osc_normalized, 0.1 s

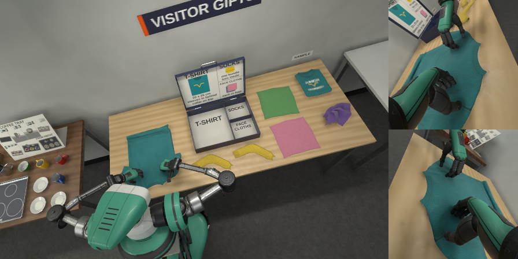R 395 -138 816, 1 1 -100, 52 86 1, 46, tips 15 17 124, 22 77 125, 4 78 126, -12 78 121, -28 80 109. L 393 81 816, 1 -1 -100, -49 87 -1, 44, tips 14 -18 125, 21 -77 125, 3 -78 126, -12 -78 122, -27 -80 109. Base. Camera -146 -447 2270, 48 4 -87, -21 -97 -16

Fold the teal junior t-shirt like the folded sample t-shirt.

[-0.018, 0.002, 0.000, 0.000, 0.000, 0.000, 0.03, 0.000, 0.000, 0.000, 0.000, 0.000, 0.000, 0.000, 0.000, 0.000, 0.000, 0.000, 0.000, 0.000, 0.000, 0.000, -0.022, 0.002, 0.000, 0.000, 0.000, 0.000, 0.05, 0.000, 0.000, 0.000, 0.000, 0.000, 0.000, 0.000, 0.000, 0.000, 0.000, 0.000, 0.000, 0.000, 0.000, 0.000, 0.000, 0.000, 0.000]
